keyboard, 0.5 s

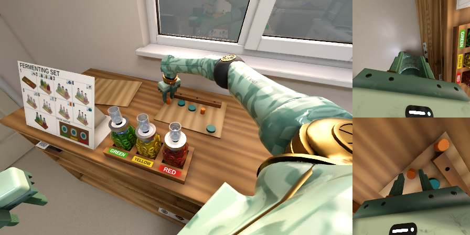R -45 473 623, -11 99 13, 77 0 64, 39. L -321 350 70, -12 98 12, 71 0 71, 40. Base. Head -40 45. Camera 519, 0 71 71, 100 0 0

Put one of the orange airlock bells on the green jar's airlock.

R> a2 r24 s4 x20
